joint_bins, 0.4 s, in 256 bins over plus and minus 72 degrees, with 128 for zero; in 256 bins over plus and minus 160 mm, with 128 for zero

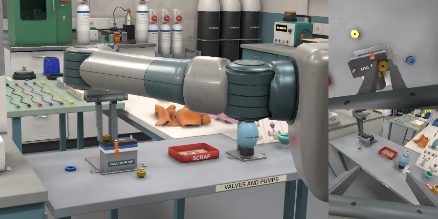R joints 46 28 -19 137 -111 91 15, 535 -60 275, 44 74 -51, 85 -53 -3, 128. L joints 93 62 -95 70 -88 88 -152, 643 589 111, 0 0 -100, -34 94 0, 27. Torso joints 656. Base. Camera -1017 413 568, 98 0 -22, 0 -100 2

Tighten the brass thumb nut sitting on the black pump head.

128 128 128 128 128 128 128 255 128 128 128 128 128 128 128 0 128 128 128 128
